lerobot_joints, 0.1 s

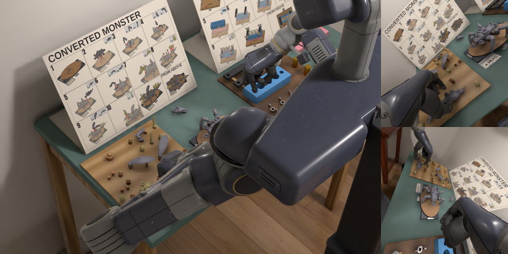R joints 57 24 -44 101 53 -99 -56, 428 -224 117, 0 0 -100, 49 87 0, 0, tips 22 45 81, 17 50 125, 6 43 74, -10 40 67, -22 38 61. L joints 60 58 -130 121 4 -70 83, 359 123 48, 0 0 -100, -99 10 0, 22, tips 15 -21 124, 15 -72 126, 7 -44 75, -10 -40 66, -21 -39 60. Torso joints 648. Base. Camera -402 787 1345, 50 -46 -73, -66 -75 1
{"right_j1.pos": 57.0, "right_j2.pos": 24.1, "right_j3.pos": -44.4, "right_j4.pos": 101.3, "right_j5.pos": 53.1, "right_j6.pos": -99.3, "right_j7.pos": -55.6, "right_grip.pos": 0, "right_thumb_x.pos": 21.8, "right_thumb_y.pos": 45.1, "right_thumb_z.pos": 81.2, "right_index_x.pos": 16.8, "right_index_y.pos": 49.8, "right_index_z.pos": 125.2, "right_middle_x.pos": 6.5, "right_middle_y.pos": 43.1, "right_middle_z.pos": 74.4, "right_ring_x.pos": -10.0, "right_ring_y.pos": 40.0, "right_ring_z.pos": 66.6, "right_little_x.pos": -22.4, "right_little_y.pos": 37.7, "right_little_z.pos": 61.2, "left_j1.pos": 59.9, "left_j2.pos": 57.9, "left_j3.pos": -130.0, "left_j4.pos": 121.0, "left_j5.pos": 4.0, "left_j6.pos": -70.4, "left_j7.pos": 82.7, "left_grip.pos": 23, "left_thumb_x.pos": 14.7, "left_thumb_y.pos": -21.3, "left_thumb_z.pos": 124.0, "left_index_x.pos": 14.7, "left_index_y.pos": -72.2, "left_index_z.pos": 125.7, "left_middle_x.pos": 6.6, "left_middle_y.pos": -43.8, "left_middle_z.pos": 74.6, "left_ring_x.pos": -10.0, "left_ring_y.pos": -40.0, "left_ring_z.pos": 66.0, "left_little_x.pos": -21.0, "left_little_y.pos": -39.3, "left_little_z.pos": 59.6, "t1.pos": 647.7, "forward.pos": 0.0, "left.pos": 0.0, "turn_left.pos": 0.0}

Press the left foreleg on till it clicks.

{"right_j1.pos": 54.3, "right_j2.pos": 26.0, "right_j3.pos": -44.1, "right_j4.pos": 99.4, "right_j5.pos": 58.0, "right_j6.pos": -100.7, "right_j7.pos": -56.4, "right_grip.pos": 0, "right_thumb_x.pos": 21.4, "right_thumb_y.pos": 44.3, "right_thumb_z.pos": 80.6, "right_index_x.pos": 16.8, "right_index_y.pos": 47.8, "right_index_z.pos": 125.0, "right_middle_x.pos": 6.5, "right_middle_y.pos": 43.1, "right_middle_z.pos": 74.2, "right_ring_x.pos": -9.6, "right_ring_y.pos": 40.1, "right_ring_z.pos": 66.6, "right_little_x.pos": -22.6, "right_little_y.pos": 38.4, "right_little_z.pos": 59.8, "left_j1.pos": 60.4, "left_j2.pos": 56.9, "left_j3.pos": -131.7, "left_j4.pos": 119.0, "left_j5.pos": 2.1, "left_j6.pos": -68.7, "left_j7.pos": 83.5, "left_grip.pos": 22, "left_thumb_x.pos": 15.2, "left_thumb_y.pos": -21.3, "left_thumb_z.pos": 124.1, "left_index_x.pos": 14.6, "left_index_y.pos": -72.0, "left_index_z.pos": 125.7, "left_middle_x.pos": 6.5, "left_middle_y.pos": -43.9, "left_middle_z.pos": 74.7, "left_ring_x.pos": -9.8, "left_ring_y.pos": -40.1, "left_ring_z.pos": 65.7, "left_little_x.pos": -20.6, "left_little_y.pos": -39.3, "left_little_z.pos": 59.7, "t1.pos": 647.7, "forward.pos": 0.1, "left.pos": -0.1, "turn_left.pos": 0.0}
